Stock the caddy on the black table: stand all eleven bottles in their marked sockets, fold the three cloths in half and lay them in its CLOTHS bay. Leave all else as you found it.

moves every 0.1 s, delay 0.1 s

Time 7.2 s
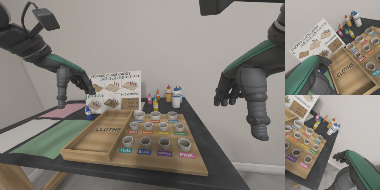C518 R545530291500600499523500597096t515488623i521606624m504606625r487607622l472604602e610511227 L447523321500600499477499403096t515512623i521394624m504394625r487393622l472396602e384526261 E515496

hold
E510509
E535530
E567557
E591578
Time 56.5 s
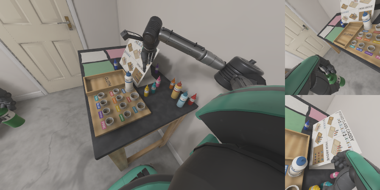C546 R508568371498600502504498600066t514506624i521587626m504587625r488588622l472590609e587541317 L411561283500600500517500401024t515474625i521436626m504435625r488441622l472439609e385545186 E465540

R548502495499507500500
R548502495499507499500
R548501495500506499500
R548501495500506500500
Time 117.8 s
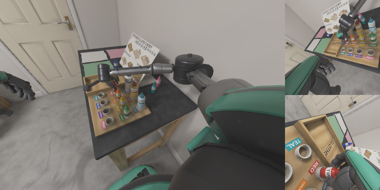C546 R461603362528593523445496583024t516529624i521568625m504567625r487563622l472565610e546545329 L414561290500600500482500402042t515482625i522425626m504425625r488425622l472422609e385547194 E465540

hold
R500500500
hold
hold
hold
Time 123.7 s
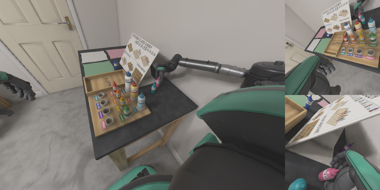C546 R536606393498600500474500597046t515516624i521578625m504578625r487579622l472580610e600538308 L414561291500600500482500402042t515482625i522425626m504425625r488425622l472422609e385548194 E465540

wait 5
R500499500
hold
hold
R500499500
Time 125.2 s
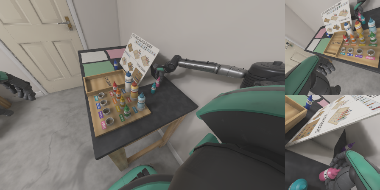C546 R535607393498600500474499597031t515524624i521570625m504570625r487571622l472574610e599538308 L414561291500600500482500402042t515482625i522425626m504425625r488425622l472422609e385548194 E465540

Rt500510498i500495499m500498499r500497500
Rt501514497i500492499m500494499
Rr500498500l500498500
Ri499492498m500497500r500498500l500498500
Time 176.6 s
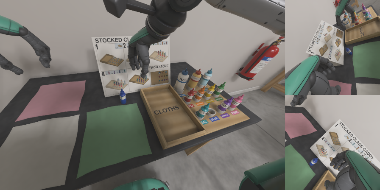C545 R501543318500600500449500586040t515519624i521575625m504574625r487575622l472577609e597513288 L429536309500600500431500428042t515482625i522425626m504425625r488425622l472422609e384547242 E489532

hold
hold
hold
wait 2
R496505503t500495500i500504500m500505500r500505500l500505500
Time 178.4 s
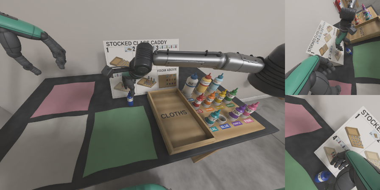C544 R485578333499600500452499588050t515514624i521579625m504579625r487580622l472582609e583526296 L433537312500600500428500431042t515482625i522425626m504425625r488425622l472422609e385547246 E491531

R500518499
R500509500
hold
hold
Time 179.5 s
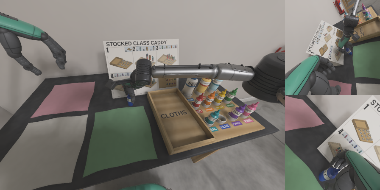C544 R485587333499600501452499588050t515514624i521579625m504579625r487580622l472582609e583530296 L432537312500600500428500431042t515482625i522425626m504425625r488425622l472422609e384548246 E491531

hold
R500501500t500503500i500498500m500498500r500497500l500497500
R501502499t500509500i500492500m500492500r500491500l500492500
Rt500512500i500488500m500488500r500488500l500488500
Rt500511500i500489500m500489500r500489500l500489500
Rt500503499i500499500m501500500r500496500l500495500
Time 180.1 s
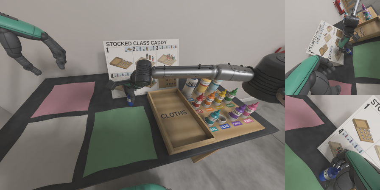C544 R486587333499600501452499588034t515522624i521572625m504571625r487571622l472574609e583530296 L433537312500600500428500431042t515482625i522425626m504425625r488425622l472422609e385548246 E491531

Rt501508498i500497499m501499499r500496500l500496500
Rt501512497i500494498m500498499
Rt501510498i500494499
Ri499493499
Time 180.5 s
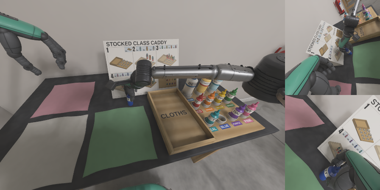C544 R486587333499600501452499588024t515528623i521569625m504567624r487565622l472567609e583530296 L433537312500600500428500431042t515482625i522425626m504425625r488425622l472422609e385548246 E491531

Rt501509498i499492499m500498500r500499500l501499500
Ri499491498
Rt501511498i500491498m500497500r500498500l500498500
Rt501512497
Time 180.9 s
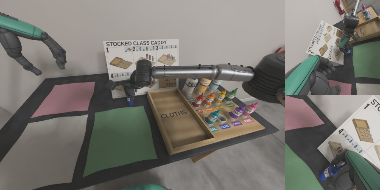C544 R486587333499600501452499588023t515529624i521568625m504566625r487563622l473565609e583530296 L433537312500600500428500431042t515482625i522425626m504425625r488425622l472422609e385548246 E491531

Ri500490498r500498500l500498500
Rm501497499
hold
hold
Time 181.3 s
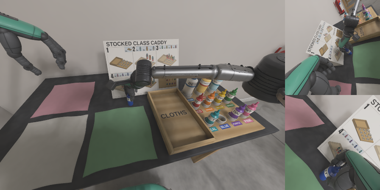C544 R486587333499600501452499588023t514529624i522568626m504565625r487561622l472563609e583530296 L433537312500600500428500431042t515482625i522425626m504425625r488425622l472422609e385548246 E491531

Rt502510498i499491498
hold
R500501500i499492498m500498499
Rt502509498i499493499
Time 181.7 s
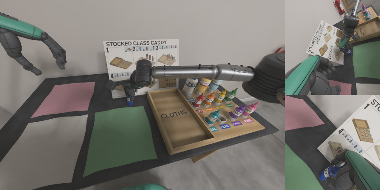C544 R486587333499600501452499588023t515528624i521568626m504565625r487561622l473563609e583530296 L433537312500600500428500431042t515482625i522425626m504425625r488425622l472422609e385548246 E491531

Rt501508498i499494499m500499500
hold
Rt501507499
R500500499t501506499i500495499
R500495499t501505499m500499500
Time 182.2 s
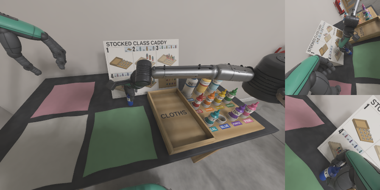C544 R486587333498600501452499588024t515528624i521568626m504565625r487561622l473563609e583530297 L433537312500600500428500431042t515482625i522425626m504425625r488425622l472422609e385548246 E491531

R500488499t501505499i500496499
R500479499t501504499m500500499
R501472497t501503499
R506467496e507483495
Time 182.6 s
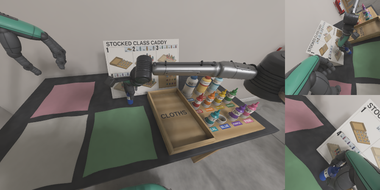C544 R486583332499600501452499588024t515527625i521568626m504565625r487561622l473563609e583528296 L433537312500600500428500431042t515482625i522425626m504425625r488425622l472422609e385548246 E491531

R513467494t501506499i500495499
R523472493t501511498i500493498m500498500
R532479491500500501500t501513497i499492498m500497500
R539484490500499501500t501511497i499492498
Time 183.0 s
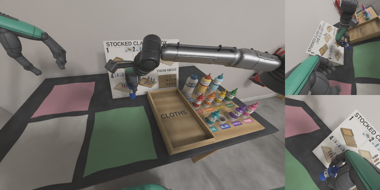C544 R491570330499600501452498588024t515528624i521568626m504565625r487561622l473563609e589523293 L433537312500600500428500431042t515482625i522425626m504425625r488425622l472422609e385548246 E491531

R542486489t501509497i499493498
R542487489500499500500t501508498i500494498m500498499
R542487489501499500500t501507498m500499499
R543488489t501509498e533502465
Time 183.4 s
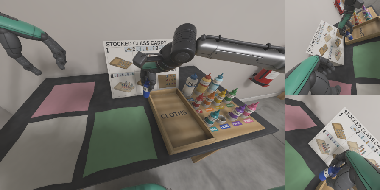C544 R509563326497600502451497587023t515528624i521568625m504565625r487561622l473563609e605524282 L432537312500600500428500431042t515482625i522425626m504425625r488425622l472422609e384548246 E491531

R543488489t501511497i499492498m500498499
R542487489500499501500t502513497i499491498m500497499
R542487489
R543489489
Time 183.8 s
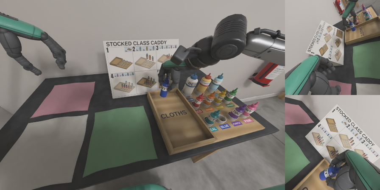C544 R527558322496600504450495587023t515528624i521568625m504565624r487561622l473563609e619526266 L432537312500600500428500431042t515482625i522425626m504425625r488425622l472422609e385548246 E491531

R543491489500499500500t501513497i500490498
R543493490
R544494490t501511497i500491498
R544496490
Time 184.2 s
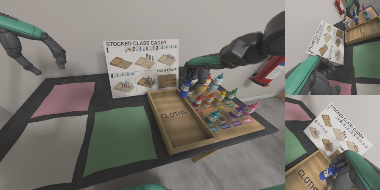C544 R546554318496600504450494586023t515529624i521568626m504565624r487561622l473563609e627531248 L432537312500600500428500431042t515482625i522425626m504425625r488425622l472422609e384548246 E491531

R544498490499499500500t501509498i499493498m500498500e506514463
R544498490t501508498e503515465
R544498490500499500500t501507498e501515468
R544497490500499499500e499513471
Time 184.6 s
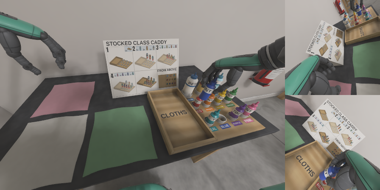C544 R565552314496600504449494586023t515528624i521568626m504565625r487561622l473563609e630537231 L433537312500600500428500431042t515482625i522425626m504425625r488425622l472422609e385547246 E491531

R544498490500499499500i500494499e498511475
R541501490500499500500t501509498i500493499e496511477
R538505491499499500500t501510497
R529514494t501510498
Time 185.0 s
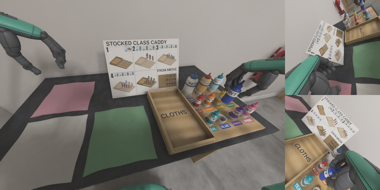C544 R584552310496600505448494585023t515528624i521568626m504565625r487561622l473563609e629543219 L433537312500600500428500431042t515482625i522425626m504425625r488425622l472422609e385547246 E491531

R520524495t501509498
R510531497t500508498
R503534499t500507498i499494498
R500529500t500506499e498504490
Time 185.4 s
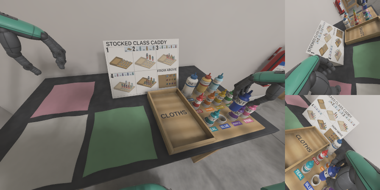C544 R593561308496600504447495585023t515528624i521568626m504565625r487561622l473563609e627545211 L433537312500600500428500431042t515482625i522425626m504425625r488425622l472422609e384547246 E491531

R500523500t501506499m501499500e498504493
R500518500t501509498m501499499e499503495
R500513500i500494499e499501496
R500507499
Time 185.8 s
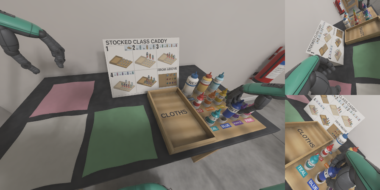C544 R593571308496600504447495585024t514527624i521567625m504565625r487561622l473563609e626546207 L433536311500600500428500431042t515482625i522425626m504425625r488425622l472422609e385547246 E491531

Rt501507499i500495499m500499500
Ri500494499
hold
R500500500i499495499
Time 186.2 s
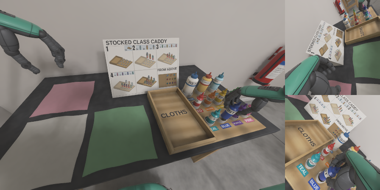C544 R593573308496600504447495585024t514528624i521568626m504565625r487561622l473563609e626546206 L433536312500600500428500431042t515482625i522425626m504425625r488425622l472422609e385547247 E491531

R501503502t501505499
R501506504500500499500t501504499i499496499
R501507504i500496499m500499500
R500506502
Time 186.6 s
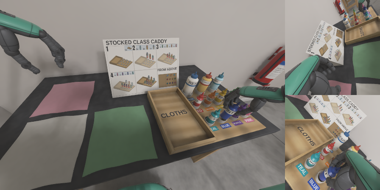C544 R594575309497600504447495585024t515527625i521568626m504565625r487561622l473563609e626545207 L433536312500600500428500431042t515482625i522425626m504425625r488425622l472422609e385547247 E491531

R500507500
R500508499
R500508499
R500507500
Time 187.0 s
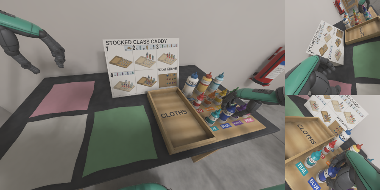C544 R594578309497600504447495585024t515527625i521568626m504565625r487561622l473563609e626545207 L433536312500600500428500431042t515482625i522425626m504425625r488425622l472422609e385547247 E491531

R500506500
R500505500
R500503499
hold
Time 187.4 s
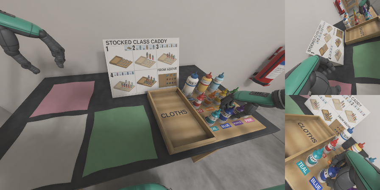C544 R594581309497600504447495585024t515527625i521568626m504565625r487561622l473563609e626545206 L433536312500600500428500431042t515482625i522425626m504425625r488425622l472422609e385547246 E491531

R500500500
hold
Rt501503499i500497499
Rt500501500i500499500
Rt500499500i500501500m500501500r500501500l500501500
Rt500499500i500502500m500502500r500502500l500502500
Rt500498500i500502500m500503500r500503500l500503500
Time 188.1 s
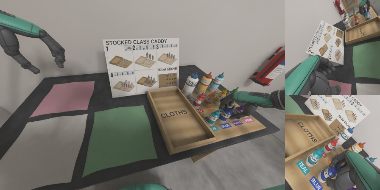C544 R594581309497600504447495585026t515526625i521569626m504566625r487561622l472563609e626545206 L433536312500600500428500431042t515482625i522425626m504425625r488425622l472422609e385547247 E491531

Rt500498500i500503500m500503500r500503500l500503500
Rt500495500i500505500m500506500r500507500l500507500
Rt500494500i500505500m500507500r500509500l500511500
Rr500510500l500510500
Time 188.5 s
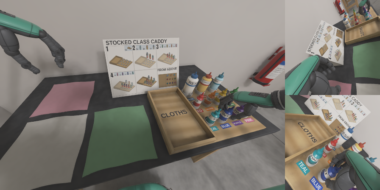C544 R594581309497600504447495585035t515522624i521573626m504571625r487568622l472570609e626545206 L433536312500600500428500431042t515482625i522425626m504425625r488425622l472422609e385547246 E491531

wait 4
Ri500499500
hold
hold
Le497493494
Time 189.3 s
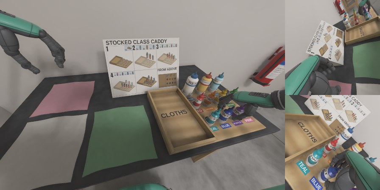C544 R594581309497600504447495585041t514519624i521575626m504575625r487576622l472578609e626545206 L433536312500600500428500431042t515482625i522425626m504425625r488425622l472422609e385547247 E491531

Re500503500 Le491484487
Le488479482
Le490480484
Le492480485
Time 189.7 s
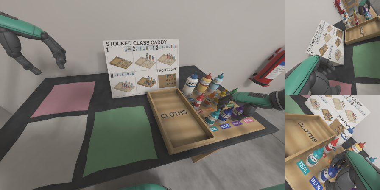C544 R594582309497600504447495585041t514518624i521574626m504575625r487576622l472578609e626546207 L433537312500600500428500431042t515482625i522425626m504425625r488425622l472422609e382542242 E491531

Le493481486
Le495481488
Le496483489
Le497484490
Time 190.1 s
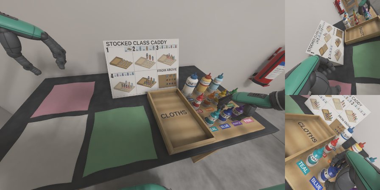C544 R594582310497600504447495585041t514518624i521574626m504575625r487576622l472578609e626546207 L432537312500600500428500431042t515482625i522424626m504425625r488425622l472422609e379534237 E491531

hold
hold
hold
hold
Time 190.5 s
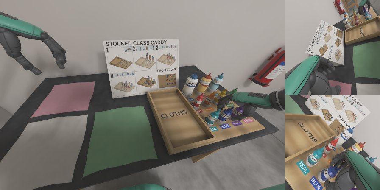C544 R594582309497600504447495585041t514518624i521574626m504575625r487576622l472578609e626546207 L433537312500600500428500431042t515482625i522424626m504425625r488425622l472422609e378530234 E491531

R500492500t501497500i500504500m500503500r500503500l500503500 L505503500500502500500t500503500i499497500m500497500r500497500l500497500
R500483500 L509507500500503500500
R500474500t500497500 L513510501500504500500
R499468500m500501500e502502509 L514512501500505500500r500499500
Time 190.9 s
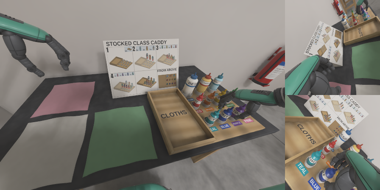C544 R594577309497600504447495585047t515516624i521578626m504578625r487578622l472580609e626546207 L435539312500600500426500433047t515484625i521422626m504422625r488422622l472420609e378530235 E491531

R497462500 L516513501500506500500
R494460499500499500500 L517513501500506500500
R484470497500495500500 L517514501500506500500
R472482495499490500500 L516514501500506500500
